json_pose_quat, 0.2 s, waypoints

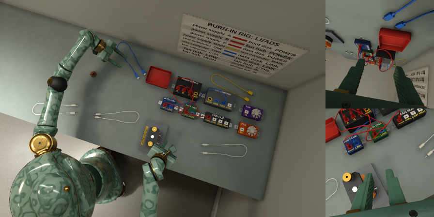R 651 -42 274, 50 28 -82, 49 -87 0, 22. L 638 485 160, 48 -66 -58, 81 59 0, 49. Base. Camera 614 -39 1272, 9 16 -98, 89 -46 1
{"right": {"position": [0.651, -0.042, 0.274], "rotation": [0.077, -0.923, -0.244, -0.288], "gripper": 0.022}, "left": {"position": [0.638, 0.485, 0.160], "rotation": [0.409, 0.404, 0.791, -0.210], "gripper": 0.049}, "base": [0.000, 0.000, 0.000]}

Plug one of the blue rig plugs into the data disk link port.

{"right": {"position": [0.651, -0.041, 0.274]}, "left": {"position": [0.640, 0.482, 0.107], "rotation": [0.407, 0.405, 0.790, -0.216]}}
